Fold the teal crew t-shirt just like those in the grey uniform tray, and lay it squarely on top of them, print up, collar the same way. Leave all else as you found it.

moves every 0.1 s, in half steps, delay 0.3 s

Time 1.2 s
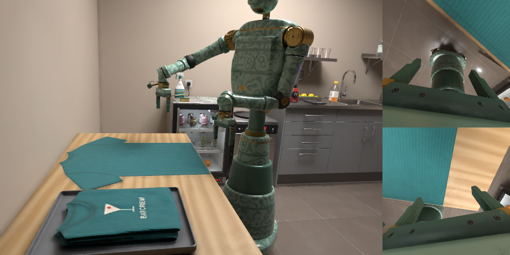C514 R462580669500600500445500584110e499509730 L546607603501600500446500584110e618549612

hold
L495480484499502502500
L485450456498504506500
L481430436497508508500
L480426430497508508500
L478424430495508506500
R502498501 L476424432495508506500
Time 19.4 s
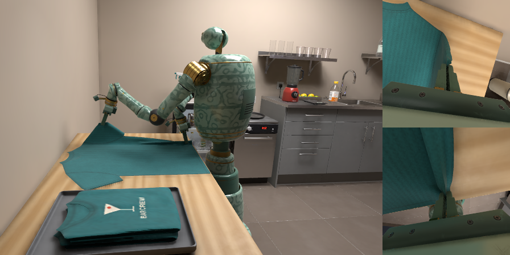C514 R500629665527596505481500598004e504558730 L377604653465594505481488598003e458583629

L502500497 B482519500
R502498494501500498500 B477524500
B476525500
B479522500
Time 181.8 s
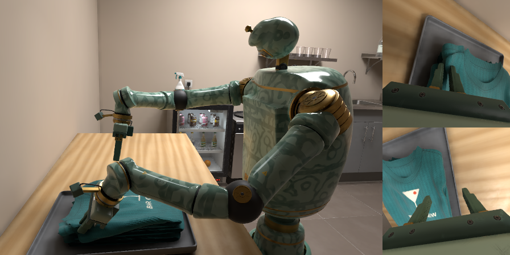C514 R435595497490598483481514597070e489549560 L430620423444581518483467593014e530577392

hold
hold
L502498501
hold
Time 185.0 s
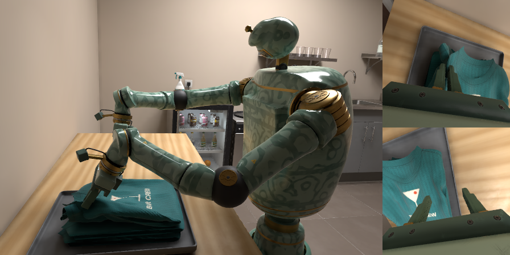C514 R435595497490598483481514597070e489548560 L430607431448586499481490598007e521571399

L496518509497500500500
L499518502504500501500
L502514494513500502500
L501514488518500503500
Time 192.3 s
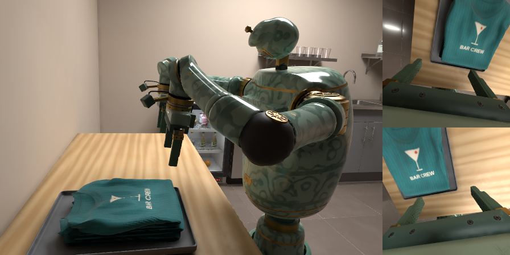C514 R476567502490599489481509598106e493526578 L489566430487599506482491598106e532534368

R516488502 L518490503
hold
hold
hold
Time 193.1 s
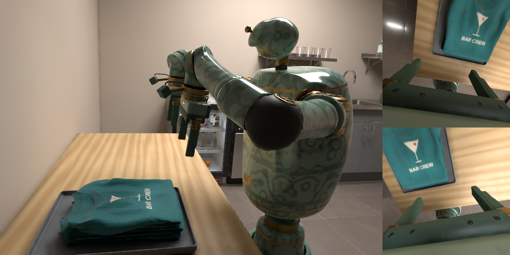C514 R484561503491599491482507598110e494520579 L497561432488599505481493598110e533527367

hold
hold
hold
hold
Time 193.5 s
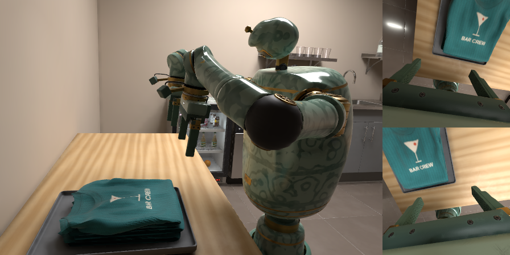C514 R484561503491599491482507598110e494520578 L497561432488599505481493598110e533527367

hold
hold
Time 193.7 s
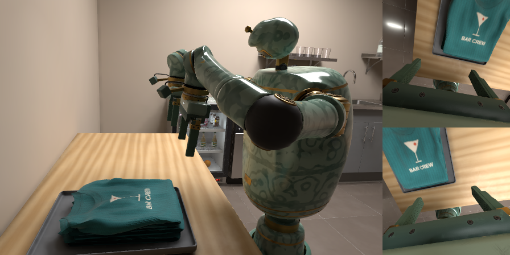C514 R484561503491599491482507598110e494520578 L497561432488599505481493598110e533527367

hold
hold
hold
hold
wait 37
done
